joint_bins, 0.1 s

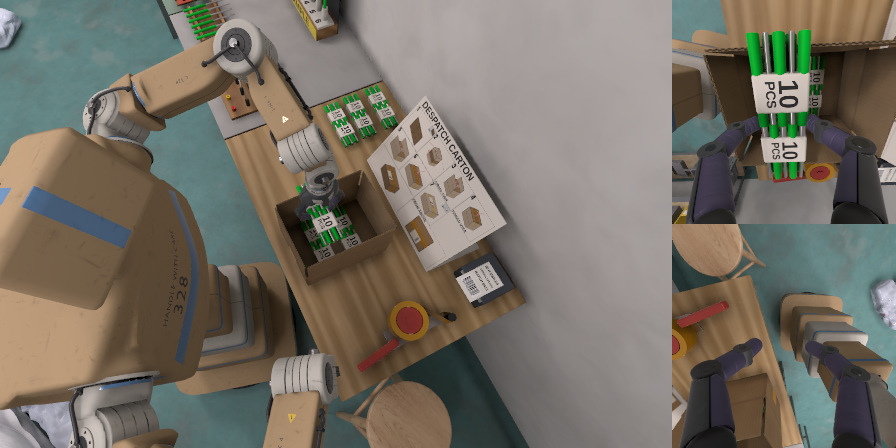R joints 121 36 -118 124 -69 20 -5, 309 -254 237, -9 0 -100, -100 0 9, 49, tips 0 -33 146, 0 32 147. L joints 115 10 -112 93 -70 22 8, 401 124 244, 0 -1 -100, 97 25 0, 47, tips 0 31 145, 0 -33 146. Torso joints 534. Base. Camera 337 -240 1133, 10 34 -94, 98 -18 4

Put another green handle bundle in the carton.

128 128 128 128 128 128 128 99 128 128 128 128 128 128 126 126 128 128 129 126 130 66 128 128 128 128 128 128 128 128 128 128
